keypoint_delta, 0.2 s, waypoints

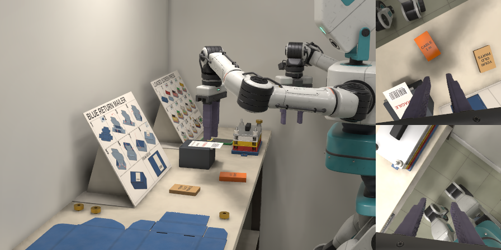R 392 413 1913, 0 100 0, 98 0 22, 54. L 81 414 1676, 0 100 0, -51 0 -86, 35. Base. Camera 561, 0 22 97, 100 -1 0

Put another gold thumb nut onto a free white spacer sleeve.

R500500500500500500500500500 L500500500500500500500500500 B500500571
